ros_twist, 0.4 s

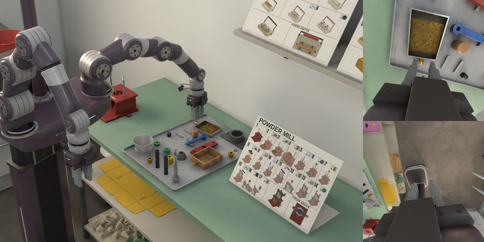R 402 -196 1148, 0 0 -100, 0 -100 0, 32. L 185 689 897, 5 -1 -100, -5 -100 1, 31. Base. Camera 1590 -1124 2276, -54 66 -52, 77 64 0

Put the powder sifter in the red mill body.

right_twist: {linear: {x: 0.000, y: -0.001, z: 0.000}, angular: {x: 0.00, y: 0.00, z: 0.00}}
right_gripper: {position: 0.032}
left_twist: {linear: {x: -0.016, y: 0.010, z: -0.001}, angular: {x: 0.02, y: 0.08, z: 0.00}}
left_gripper: {position: 0.031}
cmd_vel: {linear: {x: 0.000, y: 0.000}, angular: {z: 0.000}}
